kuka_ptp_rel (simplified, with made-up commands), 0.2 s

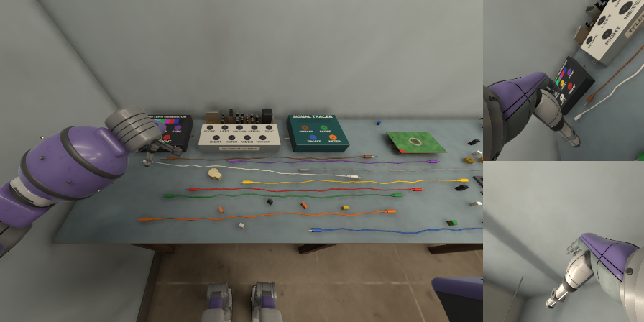R joints 30 74 24 124 -8 0 -110, 442 -304 1461, 14 47 87, 97 12 -22, 72, tips 15 -12 123, 16 105 124, 6 43 74, -10 41 66. L joints 58 51 -46 124 16 -99 38, 477 278 930, 0 47 -88, -100 0 0, 72, tips 15 12 123, 16 -105 124, 6 -44 75, -10 -40 66. Torso joints 450. Base. Head 0 55. Camera 150 0 1325, 57 0 -82, 0 -100 0

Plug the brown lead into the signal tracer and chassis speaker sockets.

R: PTP_REL {A1 -0.65, A2 -6.96, A3 -1.80, A4 0.43, A5 13.65, A6 -14.75, A7 5.70}
R: GRIP(71.5)
L: PTP_REL {A1 -0.05, A2 -0.03, A3 -0.06, A4 -0.08, A5 -0.05, A6 0.07, A7 0.02}
